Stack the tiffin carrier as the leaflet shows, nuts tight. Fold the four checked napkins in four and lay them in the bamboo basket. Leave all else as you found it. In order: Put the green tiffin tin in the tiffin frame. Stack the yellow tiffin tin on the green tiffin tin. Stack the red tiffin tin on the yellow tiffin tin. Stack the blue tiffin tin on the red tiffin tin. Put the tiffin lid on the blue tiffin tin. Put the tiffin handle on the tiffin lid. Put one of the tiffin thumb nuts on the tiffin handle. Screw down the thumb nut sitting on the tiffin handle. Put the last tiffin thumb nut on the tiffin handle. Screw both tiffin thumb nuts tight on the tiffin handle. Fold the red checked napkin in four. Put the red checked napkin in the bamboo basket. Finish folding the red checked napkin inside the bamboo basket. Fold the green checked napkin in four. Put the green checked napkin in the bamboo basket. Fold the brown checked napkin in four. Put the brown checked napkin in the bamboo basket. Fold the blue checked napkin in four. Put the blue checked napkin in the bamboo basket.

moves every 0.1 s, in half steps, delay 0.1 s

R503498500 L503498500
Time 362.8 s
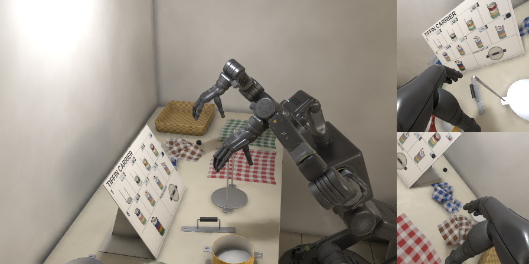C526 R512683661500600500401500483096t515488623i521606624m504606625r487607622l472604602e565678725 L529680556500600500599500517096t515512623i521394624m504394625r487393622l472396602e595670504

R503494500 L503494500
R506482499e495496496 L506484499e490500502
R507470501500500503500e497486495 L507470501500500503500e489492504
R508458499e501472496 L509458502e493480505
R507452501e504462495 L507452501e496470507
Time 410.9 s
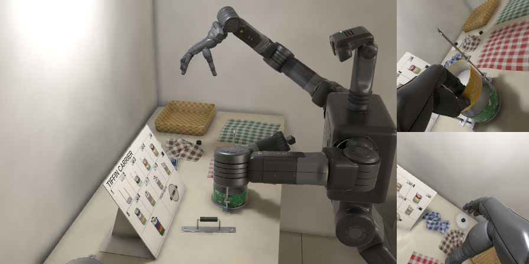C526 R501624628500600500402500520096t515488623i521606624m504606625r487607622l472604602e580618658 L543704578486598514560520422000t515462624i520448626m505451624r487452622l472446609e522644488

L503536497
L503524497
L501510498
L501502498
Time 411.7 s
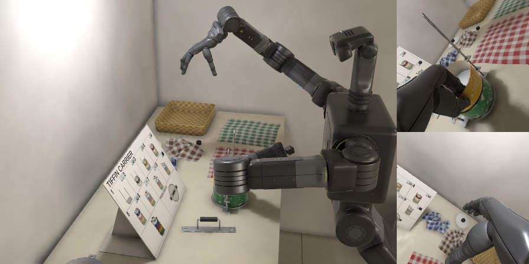C526 R501624628500600500402500520096t515488623i521606624m504606625r487607622l472604602e580618658 L543711579486598514560520422000t515462624i520448626m505451624r487452622l472446609e522649488

hold
L503502497
hold
hold
hold
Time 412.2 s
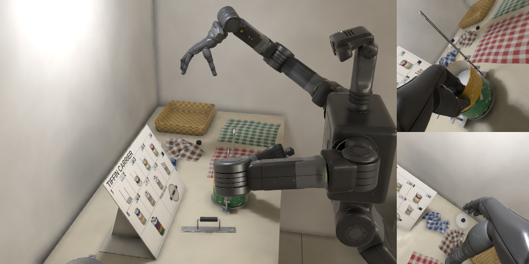C526 R501624628500600500402500520096t515488623i521606624m504606625r487607622l472604602e580618658 L543712579485598514560520422000t515462624i520448626m505451624r487452622l472446609e522650488

hold
Lt498482493i499514494m500501499r501503498
Lt500499500i500501500m500501500r500501500l500501500
Lt500501500i500499500m500499500r500499500l500499500
L501502496t500501500i501499500m500498500r500498500l500498500
Lt500502500i500498500m500497500r500497500l500498500
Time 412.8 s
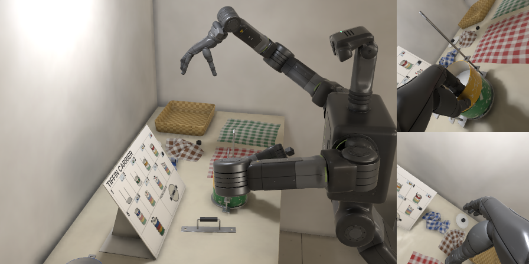C526 R501624628500600500402500520096t515488623i521606624m504606625r487607622l472604602e580619658 L543712579485598514560520422002t515465624i520446626m505450624r487451622l473445609e522650488

Lt500502499i500498499m500497500r500497500l499496500
Lt500508500i500486500m500490501r500489500l500493500
L501498498t500512500i500486499m500486501r500484500l500489501
Lt500516500i500483499m500482501r500481500l500484501
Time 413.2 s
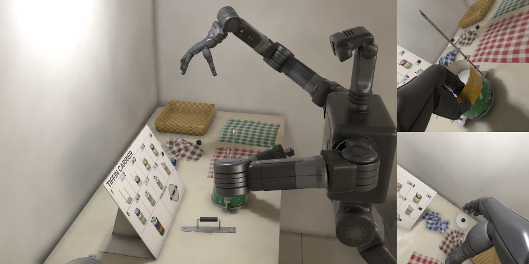C526 R501624628500600500402500520096t515488623i521606624m504606625r487607622l472604602e580618658 L543713578485598514560520422018t515471624i520435626m505440625r487441622l472437609e522650488

Lt500513500i500488499m499485500r500482500
Lt500507500i501492500m499488500r500489500l500488500
Lr500493500
hold
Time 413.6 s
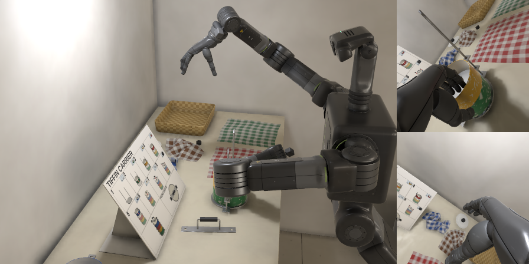C526 R501624628500600500402500520096t515488623i521606624m504606625r487607622l472604602e580618658 L543713578485598514560520422044t515483624i521423625m504424625r487424622l472422610e522650488

hold
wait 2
L501478498e497478500
L501454498
L501426498
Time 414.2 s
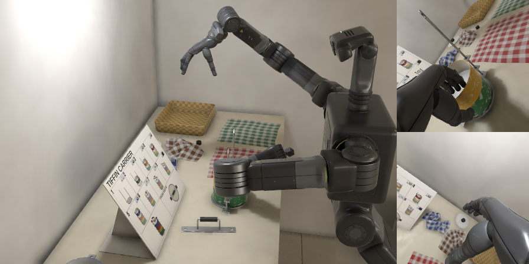C526 R501624628500600500402500520096t515488623i521606624m504606625r487607622l472604602e580619658 L543710578485598514560520422045t515483624i521423625m504423625r487422622l472421610e522647488

L503410497e501436496
L503400497e502424491
L500396497e506422489
L500398497e507428485
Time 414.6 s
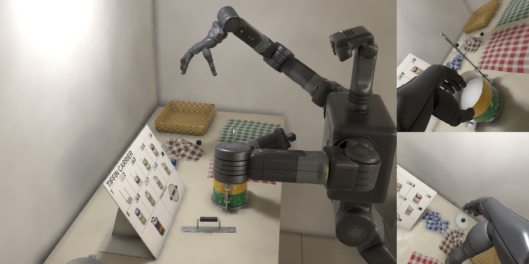C526 R501623628500600500402500520096t515488623i521606624m504606625r487607622l472604602e580618658 L543693578485598514560520422045t515483624i521423625m504423625r487422622l472421610e522634486

L500398497500502500500
L499402494500506500500
L492408491500512500500
L472414474500522500500
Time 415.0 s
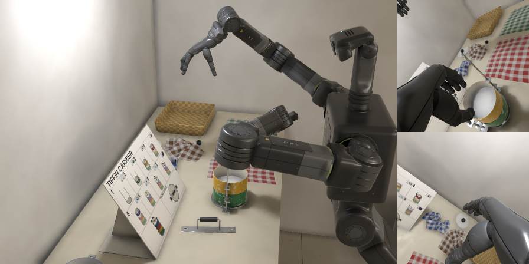C526 R501624629500600500402500520096t515488623i521606624m504606625r487607622l472604602e580618658 L542674578486598514558520421045t515483624i521423625m504423625r487422622l472421610e524622481

L451422455500530500500
L443444440503536500500
L447470436503538500500e524520388
L450494431502538501500e527532398
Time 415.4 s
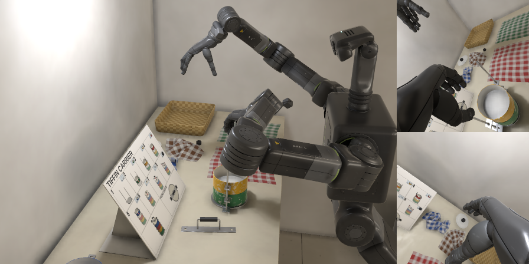C526 R501623628500600500402500520096t515488623i521606624m504606625r487607622l472604602e580618658 L534661570489598517540520411045t515483624i521423625m504423625r487422622l472421610e528622460

L454506426502536501500e530538406
L456512418502538501500
L460514410502538501500
L464518406502538501500
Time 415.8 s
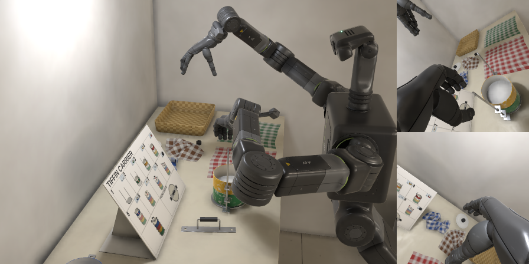C526 R501623628500600500402500520096t515488623i521606624m504606625r487607622l472604602e580618658 L525662555493598521517522404045t515483624i521423625m504423625r487422622l472421610e535630442

L465520404502538501500
L467522401502538501500
L470524401500538500500
L476526403499538502500
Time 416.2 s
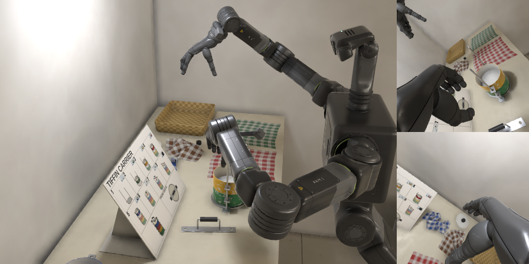C526 R501624628500600500402500520096t515488623i521606624m504606625r487607622l472604602e580618658 L518666536498597523493523403045t515483624i521423625m504423625r487422622l472421610e543641430

L480526404500538503500
L486524406502534501500e527516473
L489524406500530500500e525510476
L493524401499526502500e530506473
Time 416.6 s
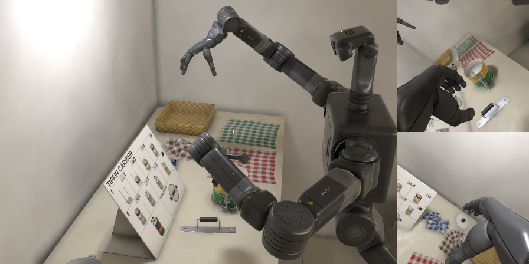C526 R501624628500600500402500520096t515488623i521606624m504606625r487607622l472604602e580619658 L514672518503597524470524408045t515483624i521423625m504423625r487422622l472421610e549645424

L497524397499524502500e533508473
L499524388500522500500e536508472
L500526383500520500500e534502474
L500528383500520500500
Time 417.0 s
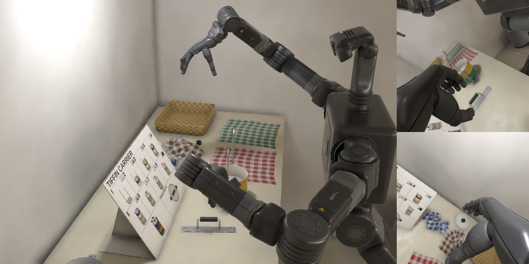C526 R501623628500600500402500520096t515488623i521606624m504606625r487607622l472604602e580619658 L513677496507597524456524414045t515483624i521423625m504423625r487422622l472421610e556646418

L500530383499520502500
L501532385499522502500
L503534389497520500500
L504536397498520499500
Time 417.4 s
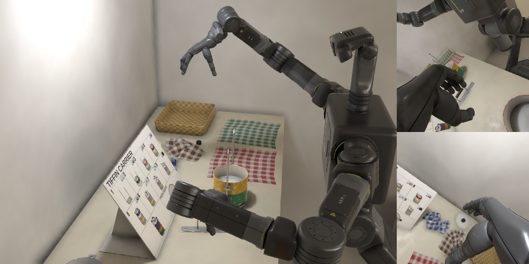C526 R501623628500600500402500520096t515488623i521606624m504606625r487607622l472604602e580619658 L513683473509597523444524421045t515483624i521423625m504423625r487422622l472421610e562647415

L505538406497520500500
L505542419499522502500
L502544432499522502500
L502548450498520499500
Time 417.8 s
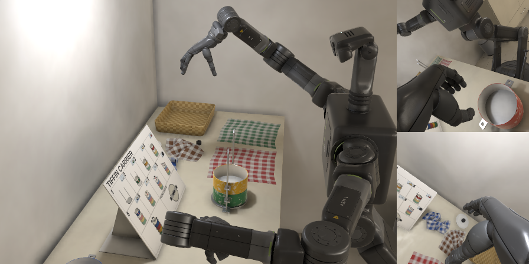C526 R501623628500600500402500520096t515488623i521606624m504606625r487607622l472604602e580619658 L514691455512597522434524429045t515483624i521423625m504423625r487422622l472421610e562649415

L501552467497520500500e483510512
L503566484497514500500e487510510
L502574494499508502500
L502570501
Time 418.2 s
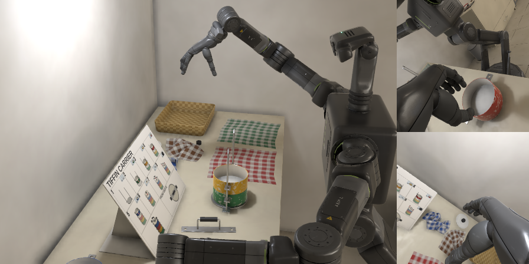C526 R501623628500600500402500520096t515488623i521606624m504606625r487607622l472604602e580619658 L514703449515597520426524437045t515483624i521423625m504423625r487422622l472421610e559651417

L503552503
L503530503
hold
hold
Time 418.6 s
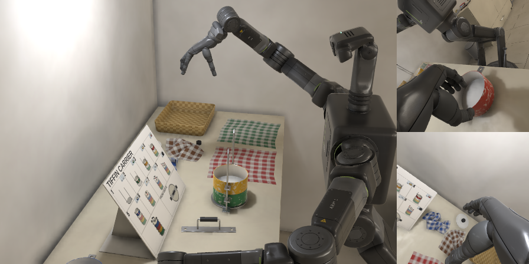C526 R501623628500600500402500520096t515488623i521606624m504606625r487607622l472604602e580619658 L514713449515597520426524438045t515483624i521423625m504423625r487422622l472421610e559654418

hold
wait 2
L503496503
L502496504
L502496504
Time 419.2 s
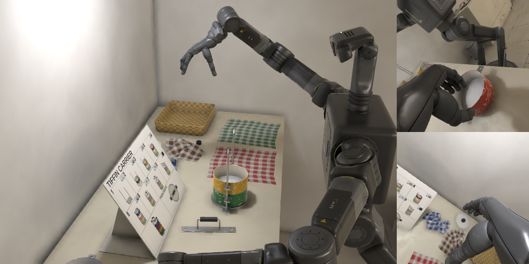C526 R501623628500600500402500520096t515488623i521606624m504606625r487607622l472604602e580619658 L514712449514597520426524437045t515483624i521423625m504423625r487422622l472421610e559654418

hold
hold
hold
L503508500
L503520500
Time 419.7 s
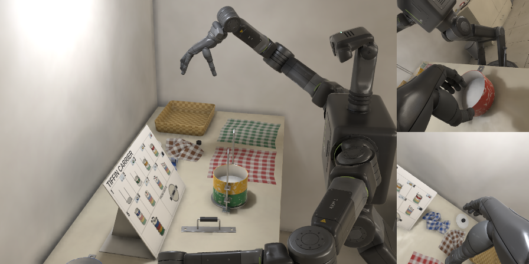C526 R501623628500600500402500520096t515488623i521606624m504606625r487607622l472604602e580619658 L514713449514597520426524437045t515483624i521423625m504423625r487422622l472421610e559654418

L503534503
L503542503
L502548501
L502548501
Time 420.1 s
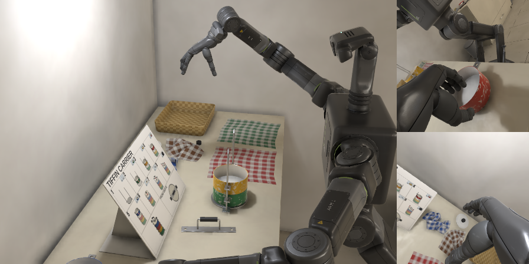C526 R501623628500600500402500520096t515488623i521606624m504606625r487607622l472604602e580619658 L514721449515597520426524437045t515483624i521423625m504423625r487422622l472421610e557657419

L502538501
L502526501
L504512501
hold
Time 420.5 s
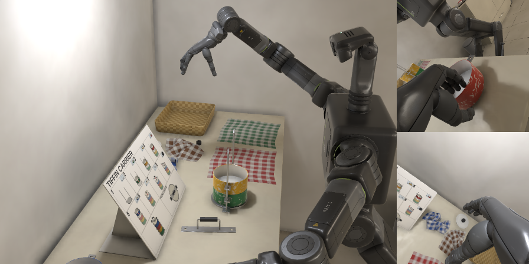C526 R501623628500600500402500520096t515488623i521606624m504606625r487607622l472604602e580619658 L514727450515597520426524437045t515483624i521423625m504423625r487422622l472421610e556660420

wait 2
Lt500497500i500503500m500502500r500503500l500501500
Lt500495500i500505500m500504500r500505500l500503500
Lt500495500m500504500r500505500
Lt500496500i500505500m500504500r500506500l500503500
